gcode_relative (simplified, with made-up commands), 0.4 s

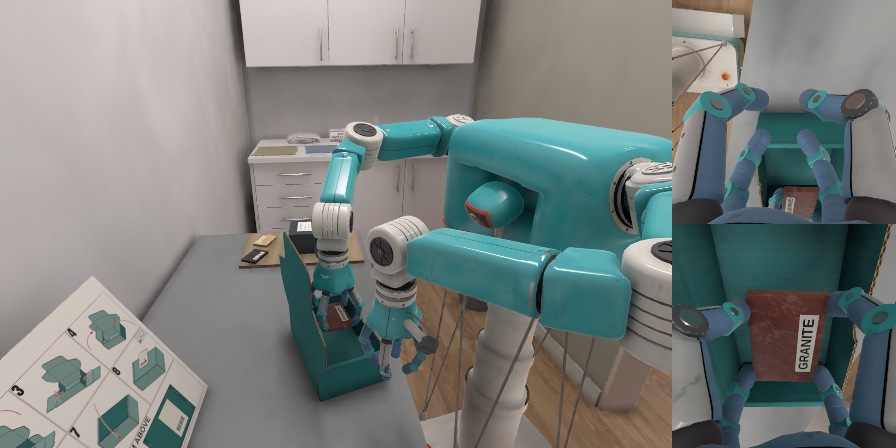R 492 24 902, 0 0 -100, -76 65 0, 69, tips 0 -39 123, 46 0 123, 0 43 123, -42 0 123. L 447 215 937, 0 1 -100, 63 77 0, 36, tips 0 25 123, 24 0 123, 0 -25 123, -25 0 123. Base. Camera 647 620 1374, -24 -89 -40, -96 27 -1

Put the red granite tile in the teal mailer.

T1 G91 G1 X3.8 Y6.4 Z-67.3 A0.0 B0.1 C0.4 S54.6
T1 M100 (index) 0.0 1.0 0.0
T1 M100 (ring) 0.0 1.0 0.0
T2 G91 G1 X0.0 Y0.0 Z0.0 A0.0 B0.0 C0.0 S36.3
